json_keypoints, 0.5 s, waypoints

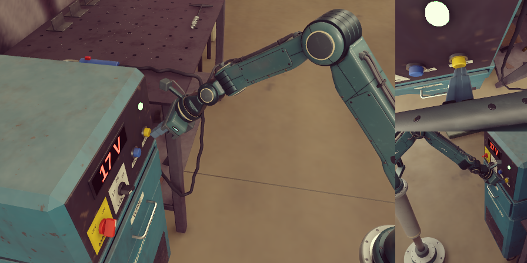R 645 21 952, 65 29 -70, 41 -91 0, 0. Camera 148 491 1554, 45 -60 -67, -81 -59 -2
{"arm": {"points": [567.1, -14.0, 1036.8, 640.6, 30.1, 952.2, 648.8, 11.8, 952.3]}}

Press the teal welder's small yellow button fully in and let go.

{"arm": {"points": [578.8, -8.2, 1036.9, 652.3, 35.9, 952.3, 660.6, 17.5, 952.3]}}
